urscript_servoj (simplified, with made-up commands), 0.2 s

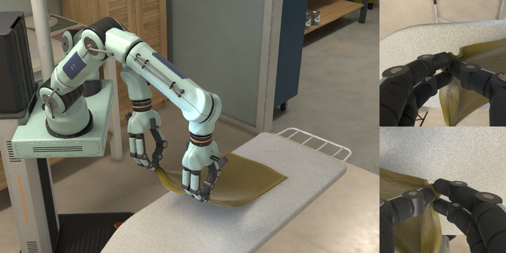R joints 33 29 -11 73 -33 77 75, 507 -677 1043, 0 -1 -100, -71 -70 1, 0, tips 0 -24 174, 15 -4 175, -15 -4 175. L joints -57 85 42 35 -78 90 -80, 361 -513 1042, 9 -22 -97, 71 70 -9, 0, tips 0 22 175, 15 2 176, -15 1 176. Torso joints 555. Camera 419 -1880 1950, 4 87 -49, 100 -5 0
right: servoj([0.5723, 0.5002, -0.1860, 1.2727, -0.5756, 1.3513, 1.3150])
right: rq_move(255)
right: set_thumb([0.000, -0.024, 0.174])
right: set_index([0.015, -0.004, 0.175])
right: set_middle([-0.015, -0.004, 0.175])
left: servoj([-1.0019, 1.4812, 0.7245, 0.6042, -1.3623, 1.5751, -1.3902])
left: rq_move(255)
left: set_thumb([0.000, 0.022, 0.175])
left: set_index([0.015, 0.002, 0.176])
left: set_middle([-0.015, 0.001, 0.176])
set_torso([0.555])

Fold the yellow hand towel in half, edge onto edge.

right: servoj([0.5729, 0.4993, -0.1860, 1.2729, -0.5752, 1.3516, 1.3146])
right: set_thumb([0.000, -0.001, 0.165])
right: set_index([0.015, -0.020, 0.166])
right: set_middle([-0.015, -0.019, 0.167])
left: servoj([-1.0020, 1.4801, 0.7248, 0.6060, -1.3622, 1.5746, -1.3888])
left: set_thumb([0.000, -0.004, 0.164])
left: set_index([0.015, 0.019, 0.166])
left: set_middle([-0.015, 0.019, 0.166])
